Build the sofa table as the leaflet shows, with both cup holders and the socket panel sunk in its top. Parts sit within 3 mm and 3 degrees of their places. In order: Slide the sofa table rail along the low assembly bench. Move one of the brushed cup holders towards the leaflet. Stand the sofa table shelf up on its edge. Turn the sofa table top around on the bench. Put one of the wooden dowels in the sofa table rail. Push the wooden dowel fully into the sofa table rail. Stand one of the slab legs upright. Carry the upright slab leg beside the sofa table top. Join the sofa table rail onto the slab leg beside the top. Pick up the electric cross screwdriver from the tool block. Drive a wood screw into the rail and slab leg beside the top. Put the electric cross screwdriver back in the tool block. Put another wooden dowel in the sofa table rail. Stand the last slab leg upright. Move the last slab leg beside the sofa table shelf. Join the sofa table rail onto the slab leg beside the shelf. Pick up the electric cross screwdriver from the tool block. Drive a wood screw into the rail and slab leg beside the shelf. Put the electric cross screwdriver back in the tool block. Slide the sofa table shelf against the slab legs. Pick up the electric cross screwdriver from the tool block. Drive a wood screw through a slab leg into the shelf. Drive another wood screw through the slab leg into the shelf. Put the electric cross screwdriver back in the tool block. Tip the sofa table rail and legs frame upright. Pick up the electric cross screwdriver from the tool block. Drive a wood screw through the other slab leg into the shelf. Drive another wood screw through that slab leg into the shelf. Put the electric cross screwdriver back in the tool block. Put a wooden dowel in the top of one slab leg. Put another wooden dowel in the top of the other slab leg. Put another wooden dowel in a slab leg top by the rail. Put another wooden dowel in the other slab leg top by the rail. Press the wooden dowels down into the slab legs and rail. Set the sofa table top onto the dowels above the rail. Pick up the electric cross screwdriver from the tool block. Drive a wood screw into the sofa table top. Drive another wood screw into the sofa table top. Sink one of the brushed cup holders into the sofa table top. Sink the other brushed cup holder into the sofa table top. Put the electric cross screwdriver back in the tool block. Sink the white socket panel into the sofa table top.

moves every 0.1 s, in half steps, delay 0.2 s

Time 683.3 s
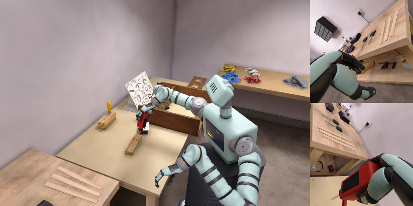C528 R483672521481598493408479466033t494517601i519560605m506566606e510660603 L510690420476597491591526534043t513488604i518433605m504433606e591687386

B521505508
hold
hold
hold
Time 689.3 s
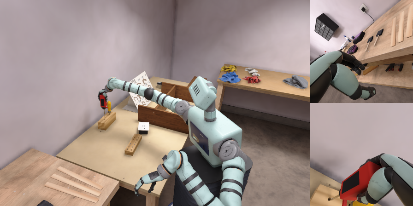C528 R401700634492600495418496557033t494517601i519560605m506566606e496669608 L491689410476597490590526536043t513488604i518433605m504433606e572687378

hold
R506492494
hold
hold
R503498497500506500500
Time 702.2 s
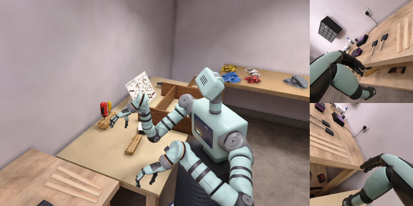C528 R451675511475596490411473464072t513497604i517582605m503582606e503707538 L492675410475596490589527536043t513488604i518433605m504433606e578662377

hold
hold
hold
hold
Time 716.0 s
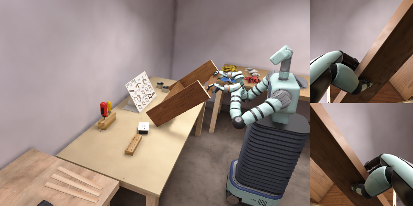C528 R640673710444569545435429527012t512525603i518550605m500550604e721717703 L608672632428569508565571474012t515475604i518450605m506449605e647692556

R525422481496498486500m503483490e420440480 L528422480494500487500e492492571
R525428481496498486500e427442466 L526428479493498489500m500513493
R523436482498498487500e435446447 L525436481495498490500t506457471m504511495
R520446483497498489500m501484491e447454443 L523444482496498492500e522504608
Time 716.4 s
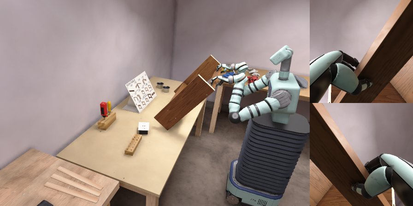C528 R645655706452577541426439528012t512526603i517550605m503551605e704705700 L614655628437578504573561468012t515474604i518450605m499449604e645690570

R518456485499498491500e462460456 L519454485496498494500t505458472i497528484m502514493e540510622
R514468488500498494500e476472476 L518466489496498494500e541504601
R513476494t504541475i500469481m502483490e487482489 L517476493e529496560
R510484495500500500500e494492500 L512484495e512500523
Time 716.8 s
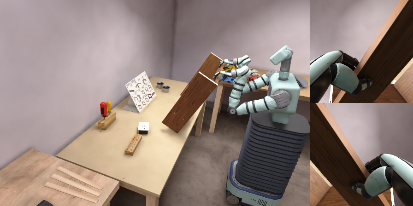C528 R648646703458582538420446528012t512526603i517551605m502551605e691694688 L617645624443582501577554466012t515473603i519449605m502448605e651691596

Rm501484491e499498508 L508488496500498500500e497502501
R506490496m497487494 Le494502492
hold
hold
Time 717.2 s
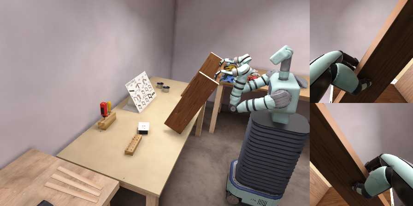C528 R648644703459583538420448529012t512526603i517550605m508551605e689691685 L618644624444583500578552466012t515473603i519449605m501448605e656690605

Rt505541474i500469481m499485492
Lt504459473m503515492
Rm500484491
hold
Rm502483490
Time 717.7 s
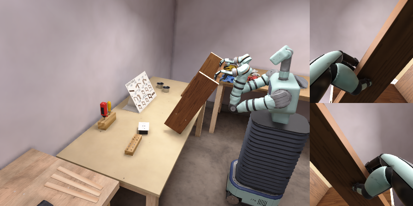C528 R648644702459583538420447528012t511526603i517551605m503551605e689691685 L618644624444583500578552466012t515473603i519449605m501448605e656690605

Rm505481488
Rm502483490
R500490500m498487493 L502490501t503459473i497529483m501516491
R492488504501500498500 L495486503500500500500
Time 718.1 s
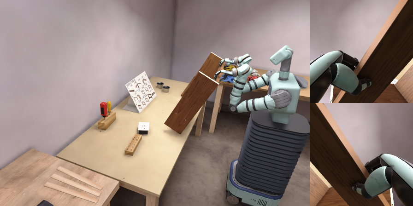C528 R648644702459583538420447528012t512526603i517550605m506551605e689691685 L618644624444583500578552466012t515473603i519449605m503448605e656690605

R483484507 L484482505498500499500
R475482511499498497500m500484492 L474480508499500497500
R466478514497498495500 L465478512499502496500
R458476518499498496500 L458476514497502495500
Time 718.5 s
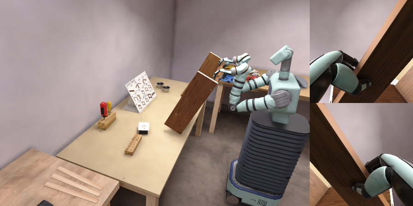C528 R646643703460584538419449529012t512526603i517551605m504551605e688689687 L615643625445584499579551466012t514473603i518448605m500448605e654688604

R451476520499498496500 L451474516497500495500
R449476521498498493500 L448474519497500495500
R448478523498498493500e496462551 L448476519497500495500
R448480523497498495500e502460564 L448478519499502496500t504460474i498530482m505517491
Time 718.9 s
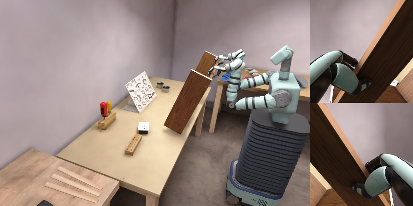C528 R636639707465586536416454529012t512526603i517551605m504551605e686682692 L605639629450587498581546464012t513473603i518448605m499448605e648680601

R448480523497498495500 L446480518499502497500
R446482523497496495500t506540475i500468480m500483491 L446480518499502497500
R448484523499496497500 L448482519499502496500
R451486522499498497500 L450484519499502496500
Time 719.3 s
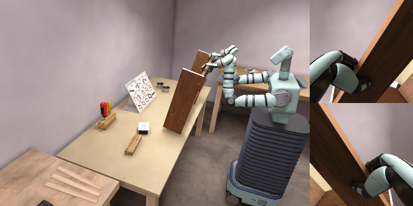C528 R623636712471590533413461530012t511527603i517551605m504552605e684671701 L592636634455589495584540462012t514472603i518448605m504447605e642670595

R456488519499498497500 L457486517499502497500
R463490517499496497500m502482489 L462488515498502499500
R470490515 L469488511500502500500t503462476m499519490
R475492513499498502500 L476490509500502500500
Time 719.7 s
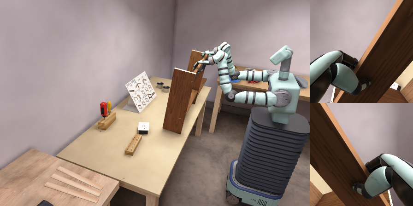C528 R610634717476592531411466530012t511527603i517551605m503552605e684661705 L580634639461592493586534461012t514472603i519447606m505447606e639659594

R482492511500500500500m504481488 L480490508500502500500
R486492510500500500500 L486490506
R489492509 L488490505501502503500
R491492508501498503500 L489490503500502500500
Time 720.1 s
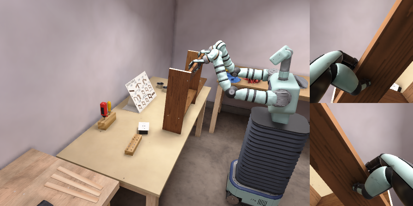C528 R603634720479593530409470529012t511527603i517551606m501552605e683654706 L573634642464593492587530460012t514472603i519447606m504447606e639653594

R494494506501498503500t507540476m502482489 L493490502
R496494505 L496490501
R499492502 L500490500
R502492501501498503500 L503490499
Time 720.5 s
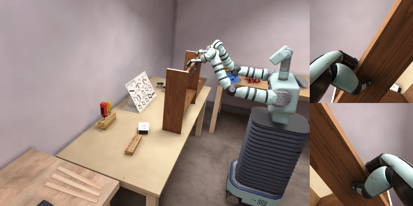C528 R599634722480594529409471529012t512527603i517551606m503552605e683650706 L569634643465593492587529459012t514472603i519447606m504446606e639649595

hold
R504494499
L505492497i497532481m500520488
hold
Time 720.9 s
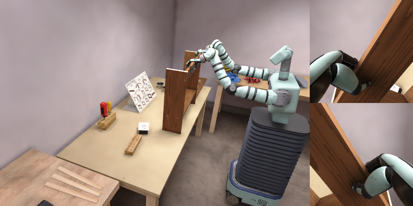C528 R598634722480594529408472529012t512526603i517551606m503552605e683649706 L568634644465593492587529459012t514472603i519447606m504446606e639648595

R506498500t503530486i500476488m501487493 L503498497t501471486i498524489m499514493
Rt501510497i500492497m501496498 Lt500491497i499507498m498505498
R504496501t500499500i500501500m500501500 Lt500501500i500499500m498499500
Rt500498500 Lt500501500i501499500m500499500
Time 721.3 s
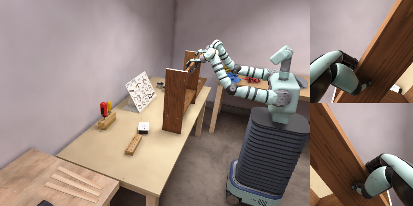C528 R599634722480594529409471529013t512527603i517552606m503552606e683649706 L568634643465593492587529459013t514472603i518447606m505446606e639648595

Rt499498500i500501500m499501500 Lt500501500i501499500m500498500
Rt499498500i500501500m500502500 Lt500501500i500498500m500498500
R503498499t500495500i500506499m500506499 Lt499505500i500494499m500495499
Rt500488501i500511499m500510499 Lt499513501i499490499m499490499
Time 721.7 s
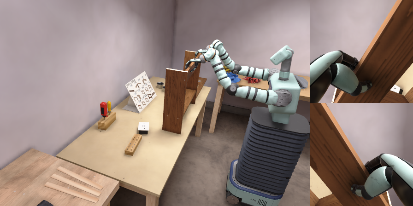C528 R599634722479593529409470528018t512524603i517554606m503554606e683649706 L568633643464593492586530459018t514475603i519445606m504444606e639648595

Rt501485501i500515500m500514500 Lt499520500i499486499m499486499
Rt500489501i501511500 Lt499514501i499490500m499490500
Lt499506500
Rt500498500
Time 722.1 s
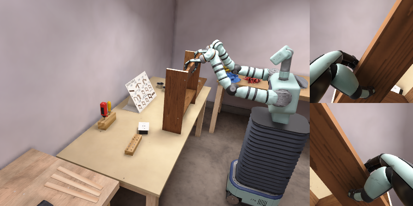C528 R599634722479593529409470528043t512511604i517567606m503567605e683649706 L568634643464593492586530459045t513490604i518432605m504432605e639648595

Lt500499500
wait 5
R505496497 L506496500
hold
R505498497
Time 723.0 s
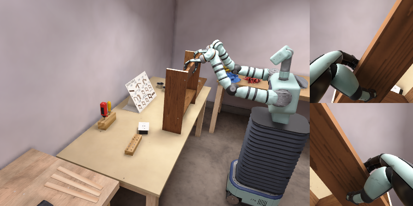C528 R599634722478593529409470528050t512508604i518570605m503570606e683649706 L568634643464593493586530459050t512492604i518430605m503430606e639648595

hold
hold
R503496499 L505496497
R503490499 L505490497
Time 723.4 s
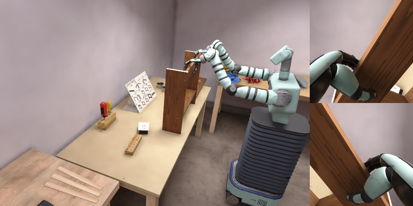C528 R599634722478593529409470528050t512508604i518570605m503570606e683650706 L568634643464593493586530459050t512492604i518430605m503430606e639648595

R505482497 L503484499
R505472497 L503472499
R505464497 L507464498
R514458494 L514458494
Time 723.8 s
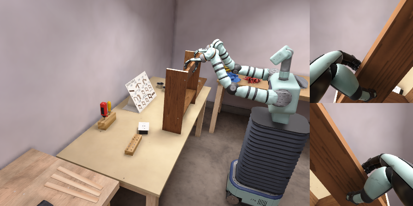C528 R599632722479593529409470528050t512508604i518570605m503570606e683648706 L568632643464593493586530459050t512492604i518430605m503430606e639647595

R524456491 L525456489
R536460486 L537460484
R544466481 L544466481e497496495
R539476483 L539476483
